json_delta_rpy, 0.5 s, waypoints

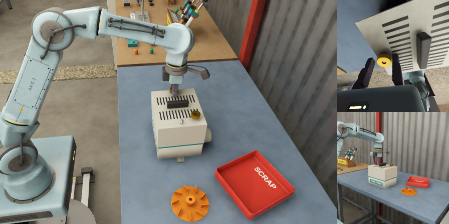R 580 98 163, 0 1 -100, -7 -100 -1, 42. Base. Camera 437 -581 715, 13 72 -68, 99 -15 3

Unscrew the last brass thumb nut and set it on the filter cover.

{"arm": {"position": {"x": 0.1, "y": 3.3, "z": 0.6}, "rotation": {"roll": 0.0, "pitch": -0.1, "yaw": 0.1}, "grip": 0.02}, "base": {"forward": 0.0, "left": -0.1, "turn_left": 0.0}}
